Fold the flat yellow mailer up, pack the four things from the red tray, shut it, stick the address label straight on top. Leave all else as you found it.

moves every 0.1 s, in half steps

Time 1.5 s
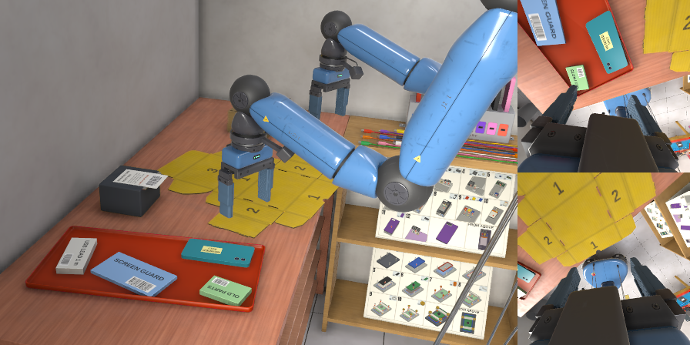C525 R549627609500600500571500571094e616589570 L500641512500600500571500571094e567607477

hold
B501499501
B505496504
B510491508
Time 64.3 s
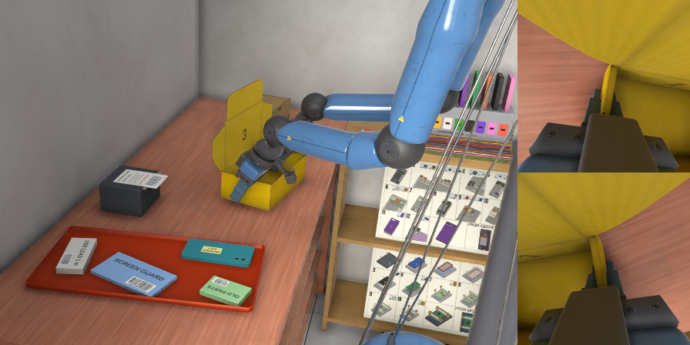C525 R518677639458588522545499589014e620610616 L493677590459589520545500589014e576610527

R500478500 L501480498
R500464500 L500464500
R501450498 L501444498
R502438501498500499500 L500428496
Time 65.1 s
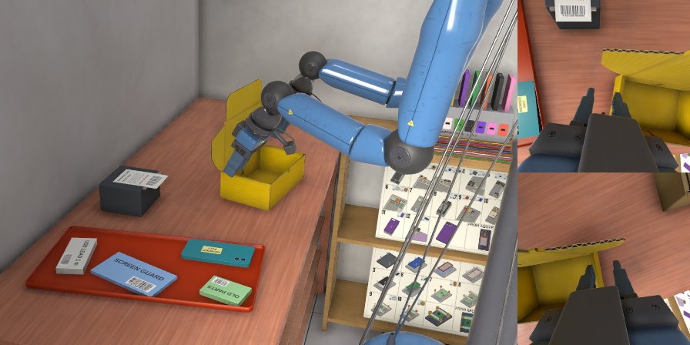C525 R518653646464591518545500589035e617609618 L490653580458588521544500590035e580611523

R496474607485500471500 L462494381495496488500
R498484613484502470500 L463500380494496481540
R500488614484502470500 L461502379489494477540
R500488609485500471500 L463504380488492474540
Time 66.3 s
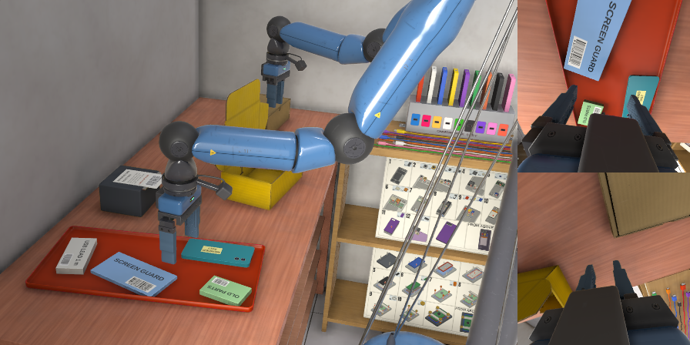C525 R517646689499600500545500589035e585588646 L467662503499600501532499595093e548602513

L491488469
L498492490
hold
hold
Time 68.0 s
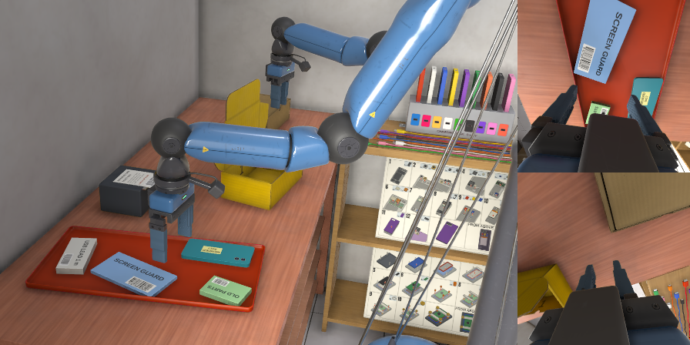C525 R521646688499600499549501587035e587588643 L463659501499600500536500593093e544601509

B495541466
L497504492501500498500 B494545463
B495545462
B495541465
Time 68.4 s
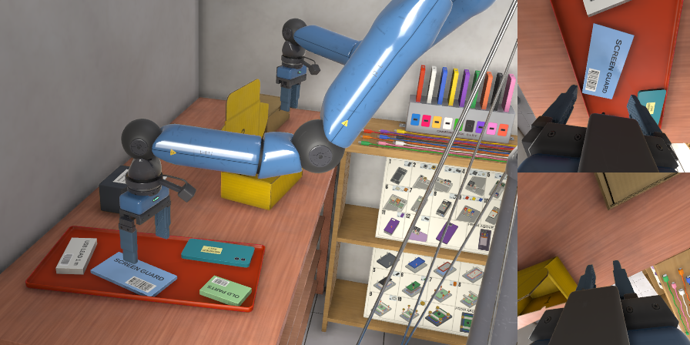C525 R528646680499600500557500582035e590588629 L452660500500600501545499589093e532601501

B496533471
B497524478
B499512488
hold
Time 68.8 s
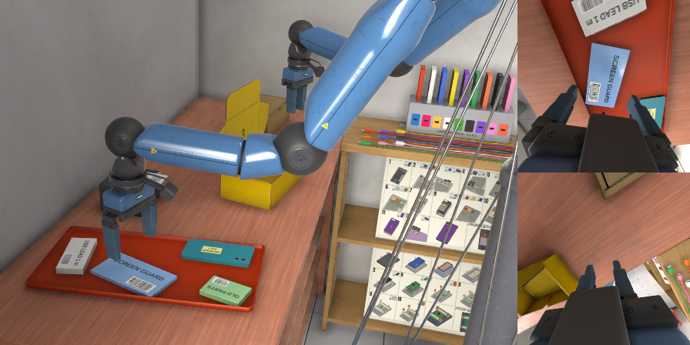C525 R533646676499600500563500578035e591588621 L444660502500600501551499586093e524601497

hold
hold
hold
hold
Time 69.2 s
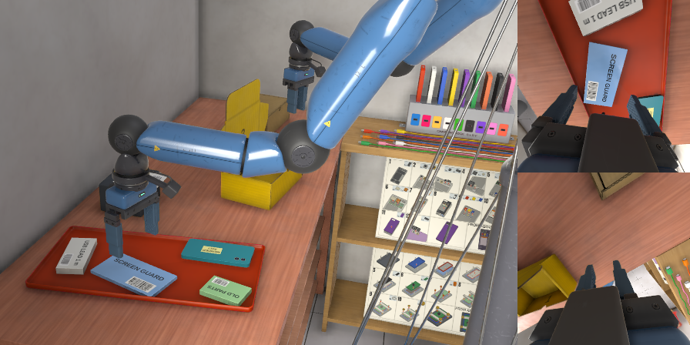C525 R534646678499600500563501578035e591588621 L445660503500600501551500586093e525601497

hold
L502528496500498500500 B500500500
L504552500
L506552501498498499500
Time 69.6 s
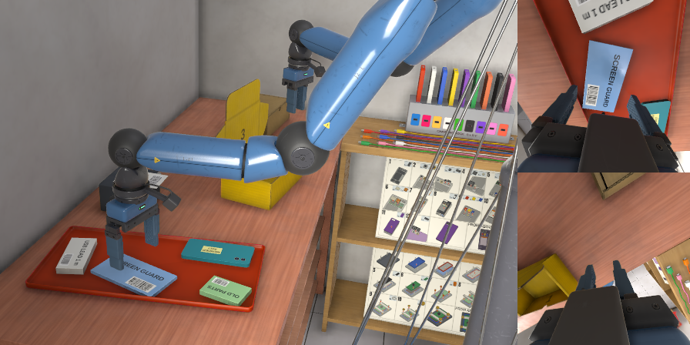C525 R533646677499600500563500578035e591588621 L445667502500600501550499587093e525601497

L504540500
L501522498500498500500
hold
L500500500
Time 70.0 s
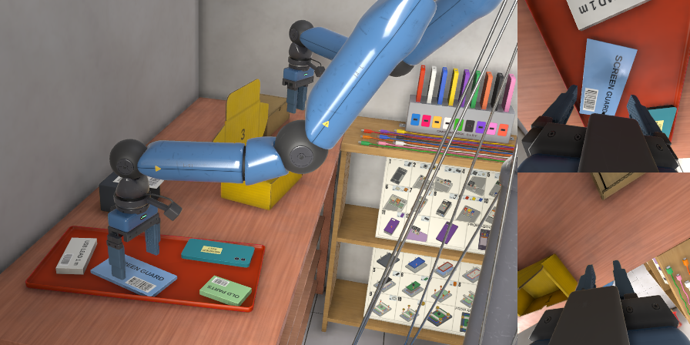C525 R533646677499600500563501578035e591588621 L445671502500600500549500587093e524601497

hold
hold
hold
hold
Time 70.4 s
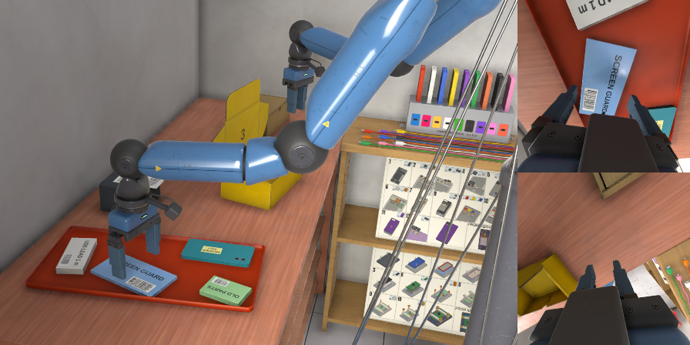C525 R533646677499600500563501578035e591588621 L445671502500600500549500587093e524601497

L500498500
hold
hold
hold
L495502502500502500500
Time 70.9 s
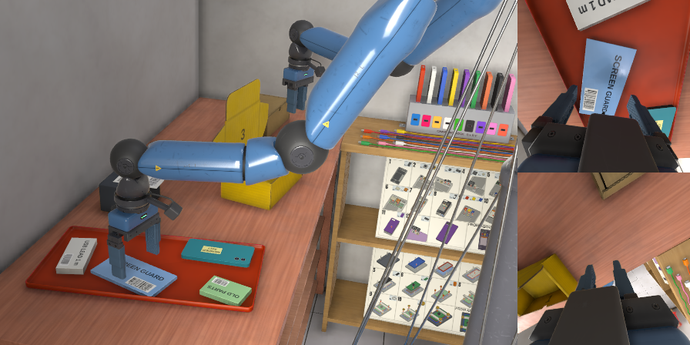C525 R533646677499600500563501578035e591588621 L445671502500600500549500587093e524601497

L488506501
L490510502500502500500
L496514500
L500522500
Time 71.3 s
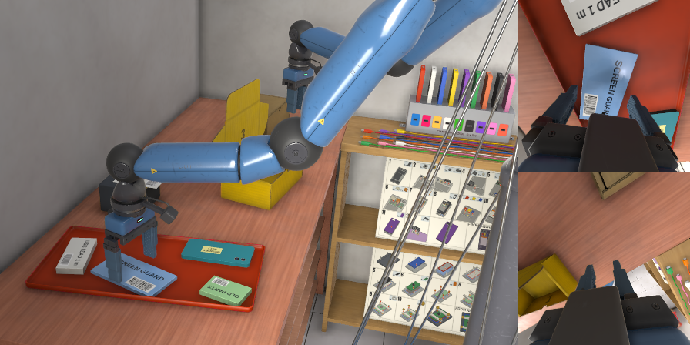C525 R533646677499600500563501578035e591588621 L443674503500600500550500586093e522600498

L500530500
L500524500
L500510500
hold
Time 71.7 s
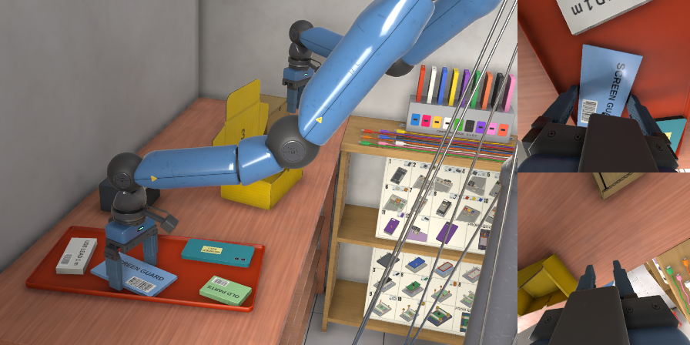C525 R533646677499600500563501578035e591588621 L443679503500600500550500586093e520599498

hold
L501500498500500500497
L501500498500500500496
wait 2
L500500500500500500497
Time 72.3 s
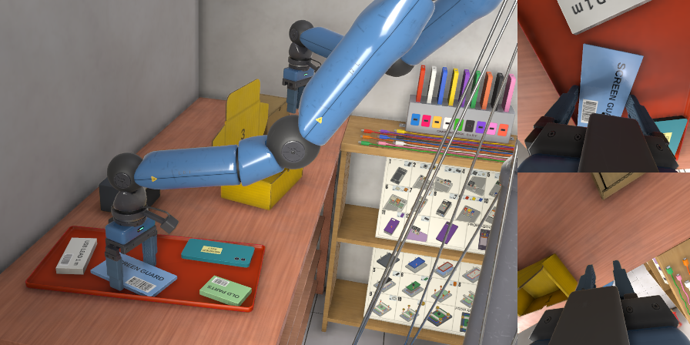C525 R533646677499600500563501578035e591588621 L444679502500600500550500586086e520599498

hold
L500498500500500500497
hold
L500500500500500500497
hold
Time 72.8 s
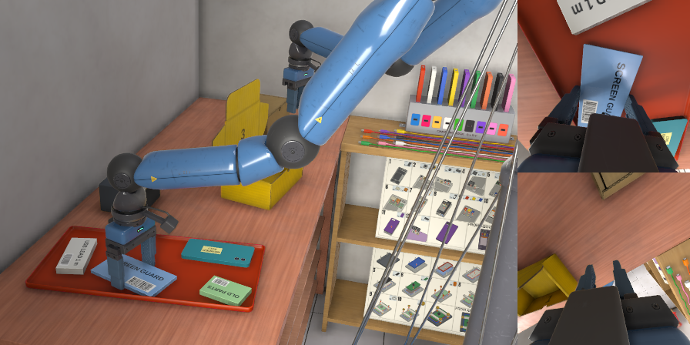C525 R533646677499600500563501578035e591588621 L443679502500600500550500586082e520599498

hold
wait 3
L500470500
L500438500
L502410501500502500500
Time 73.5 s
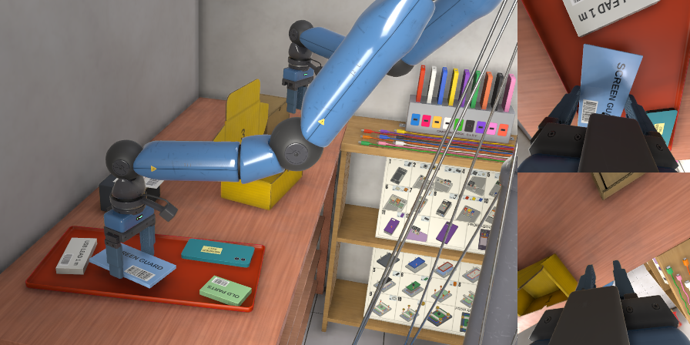C525 R533646677499600500563500578035e591588621 L443670502500600500551500586082e522600498

L508394506500506500500
L525402530500516500500
L545424558500528500500
L563460580501538498500
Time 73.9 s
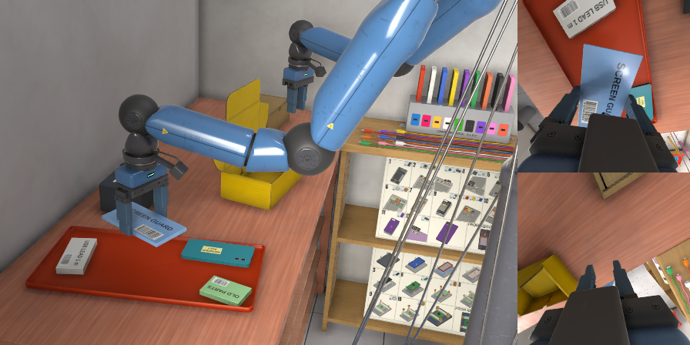C525 R533646677499600500563500578035e591588621 L449652509500600500560500580082e528603500

L574486594501544498500
L581498599500548500500
L581500599500552500500
L581500599501556498500
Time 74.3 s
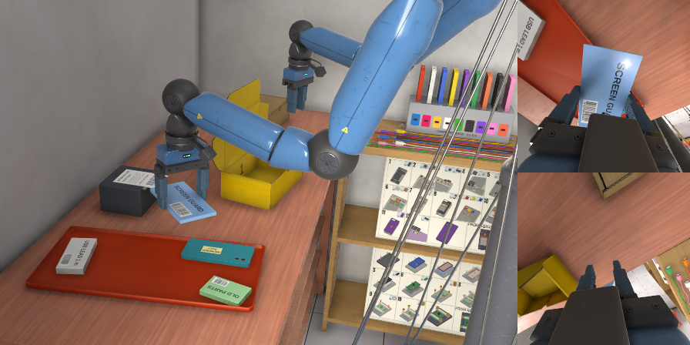C525 R533646677499600500563501578035e591588621 L467650533500600500587500549082e540607504

L581500599501558498500
L578500600500558500500
L578502600500556500500
L580500601501556498500
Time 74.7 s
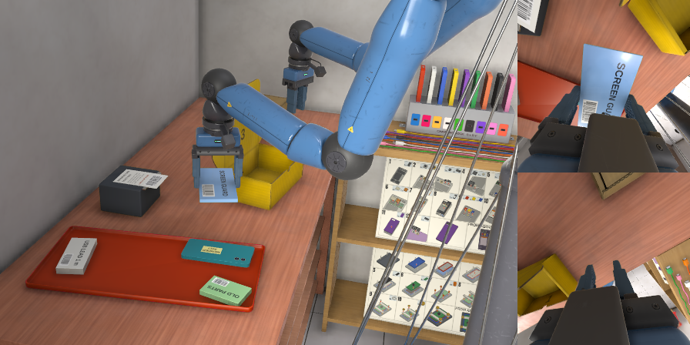C525 R533646677499600500563500578035e591588621 L482650552499600500599501512082e547608508

L581500599501554498500
L577502602501550498500
L572504604503546499500
L559506611503538499500
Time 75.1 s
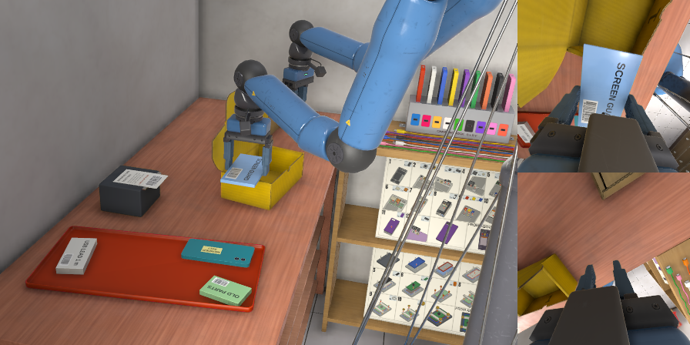C525 R533646677499600500563500578035e591588621 L501650577500600500596500471082e550608515

L549512618501530498500
L541514620500518500500
L536514618502508501500
L531512604
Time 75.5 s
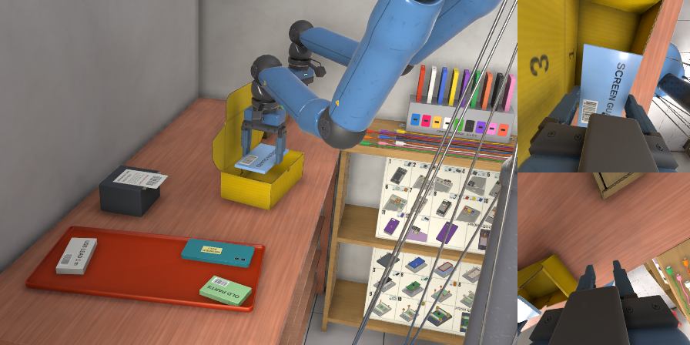C525 R533646677499600500563500578035e591588621 L508653600500600500592500460082e547602530

L526510584
L515506552
L505502522
hold
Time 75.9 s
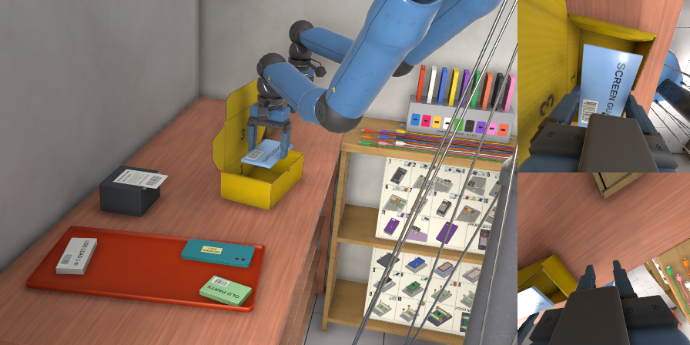C525 R533646677499600500563501578035e591588621 L512655612500600500592500460082e546597540

L499498502
hold
hold
L496520500
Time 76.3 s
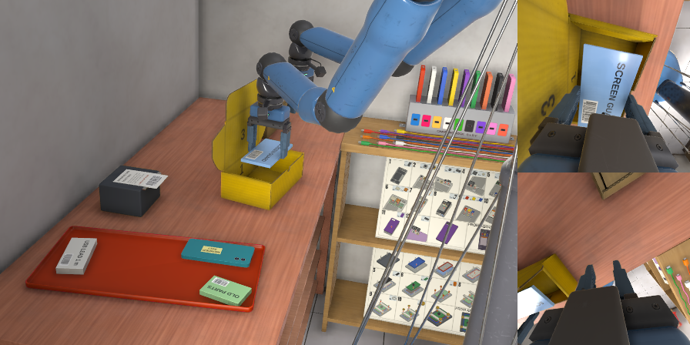C525 R533646677499600500563501578035e591588621 L512655613500600501592500460082e546597540

L493542501
L493558501
L496564500
L500566500
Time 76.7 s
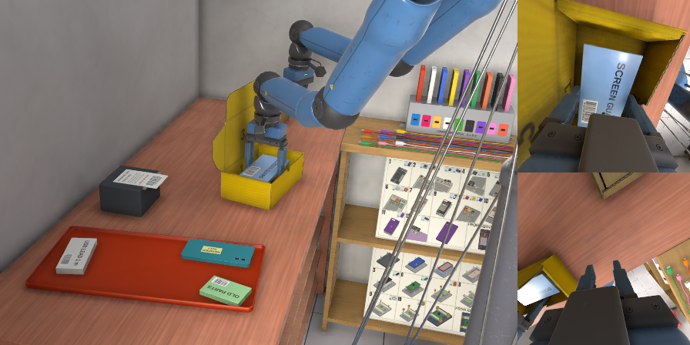C525 R533646677499600500563501578035e591588621 L511669613500600500592500460082e545596541

L500562500
L500546500
L500530500500500500512
L500514500
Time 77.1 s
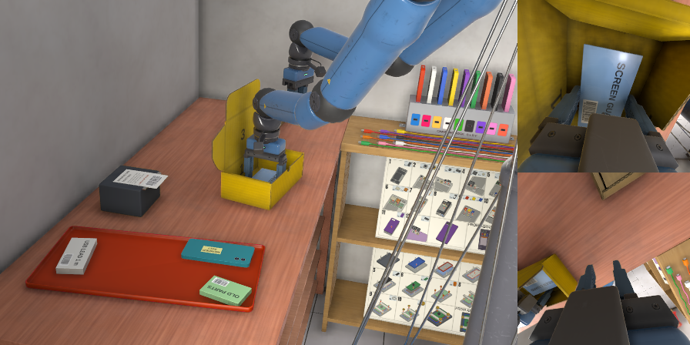C525 R533646677499600500563501578035e591588621 L511678613500600500592500460082e543593544

hold
L500498500
L503496499
L502476501
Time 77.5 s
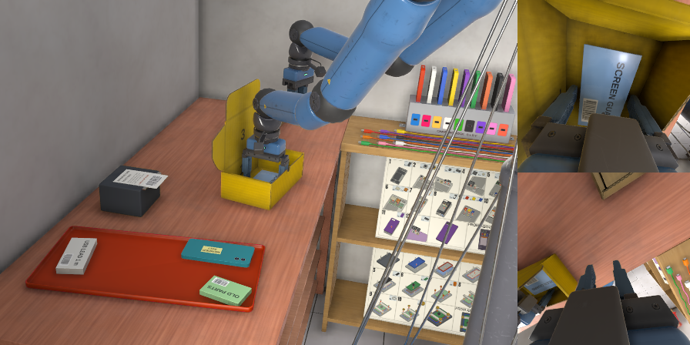C525 R533646677499600500563501578035e591588621 L511677613500600500592500460094e543593544

L500450500
L499426497
L499412493
L492408471
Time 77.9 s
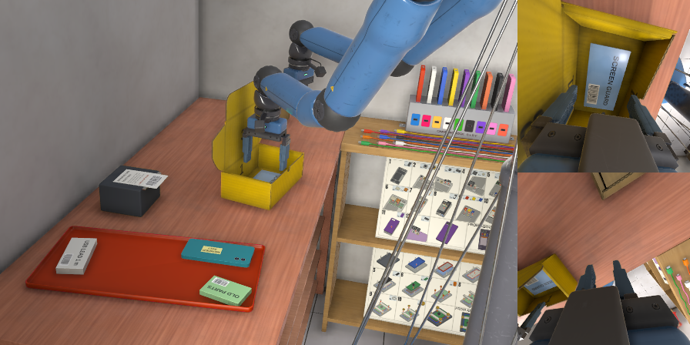C525 R533646677499600500563501578035e591588621 L510660612500600501592500460094e545596540

L484416446
L476446413498492499500
L468476388498482499500
L461492379500464500500
